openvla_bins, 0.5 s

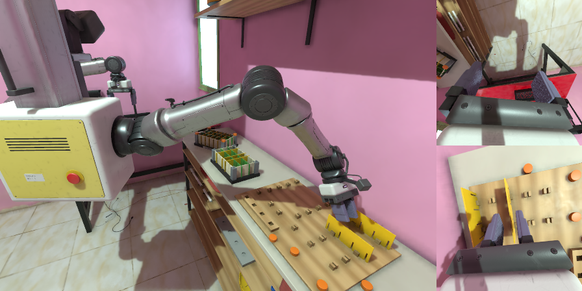R 385 210 617, 24 96 -13, -91 18 -36, 26. L -468 -214 1013, 1 91 41, -100 1 0, 94. Base. Camera 557, -1 -91 -41

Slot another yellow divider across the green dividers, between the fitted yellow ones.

130 139 125 126 126 128 71 128 128 128 128 128 128 255 128 128 128
